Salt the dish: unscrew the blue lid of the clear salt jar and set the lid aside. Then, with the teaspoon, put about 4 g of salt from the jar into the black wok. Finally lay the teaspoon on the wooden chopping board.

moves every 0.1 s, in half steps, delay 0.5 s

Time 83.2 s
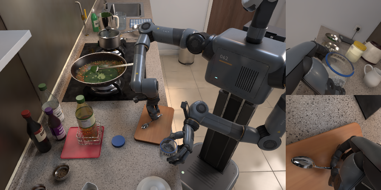C542 R514704429530581449485557581000t515533607i524551607m506544564r486542557e506620514 L523676361416547473469500595061t515494623i527418625m506415625r486457556e636687386

Ri501516505m500500502
R497510507r500500501
Ri501515506
R497508507
R497508507i501514505
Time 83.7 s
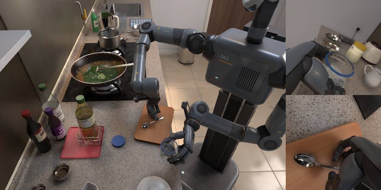C542 R514702428530581449484556581012t517526608i526564605m506544574r487540566e506620513 L524676361416547473469500595061t515494623i527418625m506415625r486457556e637687387

R499508506i501513504
R499504504i501512504
R499490504
R497474505i501509503
R496452499498502498500i500502501
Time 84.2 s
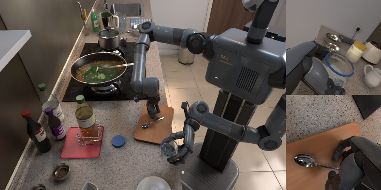C542 R514702428529581450484556581013t518526608i526568609m506544575r487540567e506619513 L524676361416547473469500595061t515494623i527418625m506415625r486457556e636687387

R492434489502504500500i499491498
R476426472513510504500i499489497
R456426453522516506500i499491497 L498502500
R444428442526520507500 L486512511500504500500
R439430438530522506500i500498499e455532395 L472518524500508500500
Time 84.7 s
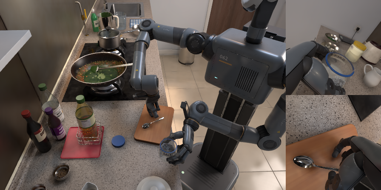C542 R513696429530581449485556581019t518526608i527578613m506544575r487540567e507615515 L523676361416547473470500595061t515494623i527418625m506415625r486457556e636687387

R441430438530522508500e459496384 L467522531500510500500
R451434434530522508500e467472380 L466524533500510500500
R475446421531522510500e475458372 L466524535500512500500
R501462410529520511500e490442363 L466524533500512500500e494502499
R524476402526520509500e505440360 L466524533500510500500e480494502
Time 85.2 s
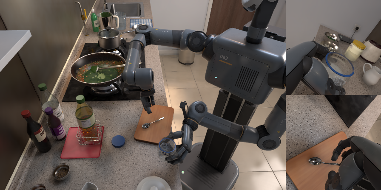C542 R501676418519591462496539592012t518526608i526567609m506544575r487540567e498621498 L520678364415547475472500596061t515494623i527418625m506415625r486457556e635687387

R539486405524518510500e520450364 L468524533500510500500
R540494415520516508500e530462382 L471520528500510500500
R535496430515512505500e535470399 L478516523502508500500
R526496446511510504500e533480426 L487508515
R517498462507506503500e527486448
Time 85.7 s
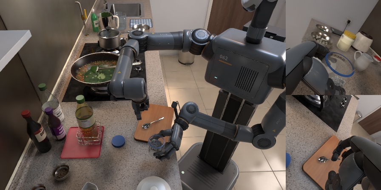C542 R497664397507599486514513598012t518526608i526566609m506544575r487540567e494609463 L511685373413547483481500598061t515494623i527418625m506415625r486457556e630686388

R509500482502502502500e514490477
hold
hold
hold
hold
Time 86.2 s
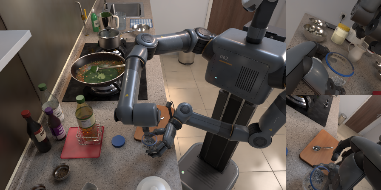C542 R505663379501600501524499597012t518526608i526566609m506544575r487540567e502602437 L505688378412547489487499599061t515494623i527418625m506415625r486457556e627685388

hold
Rt499497504i500505506m500500505
Rt499486513i501518515m500507525
Rt499472515i503532514m500532544
Rt500470509i503531506m500557541
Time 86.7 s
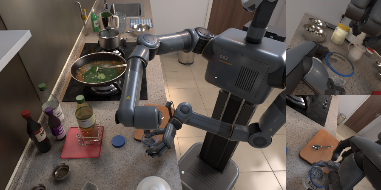C542 R505663379501600500524500597012t518526608i526566609m506544575r487540567e503601437 L505688378412547489487500599061t515494623i527418625m506415625r486457556e627685388

Rt501477501i502518500m500555522
Rt501488499m500530504
Rt500493499i500503499m500512499
hold
Rm500503500
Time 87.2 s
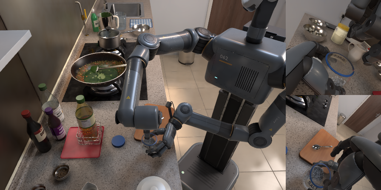C542 R505663379501600500524500597080t517497623i529601624m506585624r487540567e503601437 L505688378412547489487500599061t515494623i527418625m506415625r486457556e627685388

R500502500t500502501i499493501m500495500
R502514500500490502500t500508501i499490501m500489500e504494497
R502526500500480502500t500511502i499492501m500488500e508486490
R504528499500478500500t500506501i499494500m500495500e509484492
R502530502500482500500m500497500e508486490
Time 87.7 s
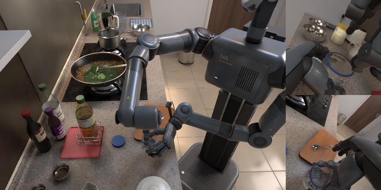C542 R505663379501600500524500597096t517487622i529606623m506606624r487540567e503601437 L505688378412547489487500599061t515494623i527418625m506415625r486457556e627685388

R502530502500488500500m500498500e508488490 L500498502
R500530500e508492490
R500528500t500502499
R500524500t500504500
R500514500t500502500i500499500m500499500
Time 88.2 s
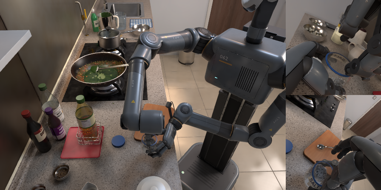C542 R506669379500600500510500599082t517496624i528593624m506595624r487540567e505599435 L506688378412547489487499599061t515494623i527418625m506415625r486457556e627686388

Rt500506501i500496501m500496500r500500498
Rt500502500i500500501m500500501r500499500
Ri500501500m500501500r500500501
Rt500500499i500498499m500497500r500500501
Rt500506500i499491500m500490500
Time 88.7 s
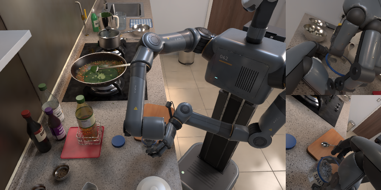C542 R506676379500600500508500600078t517499624i528593624m506593624r487540567e506599433 L505688378412547489487499599061t515494623i527418625m506415625r486457556e627686388

Rt500511500i499488500m500488500
Rt500512500i499488500m500488500
Rt500510500i499489500m500489500
Rt500506500i500497500m500497499
Rt501521498i499491499m500492497r500500497
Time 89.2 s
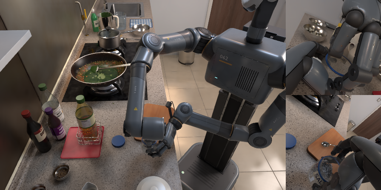C542 R506676379500600500508500600069t517503624i527588625m506588625r487540567e506599433 L505688378412547489487500599061t515494623i527418625m506415625r486457556e627686388

Rt502535493i499485497m500486495
Rt503537492i499482497m500484495r500500497
Rt503538491i498479496m500481495r500500497
Rr500500497
Rr500500497
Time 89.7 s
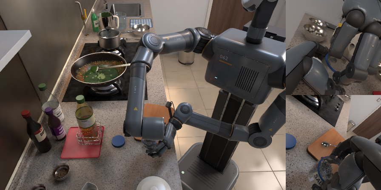C542 R506676379500600500508500600055t517509624i527581625m506579625r487540566e506599433 L505688378412547489487499599061t515494623i527418625m506415625r486457556e627686388

Rr500500497
Lt503471497i499515498m500515497
Rr500501498 Lt501491500i500504500m500505500
Lt500501500i500499500m500499500
Lt500501500i500499500m500499500
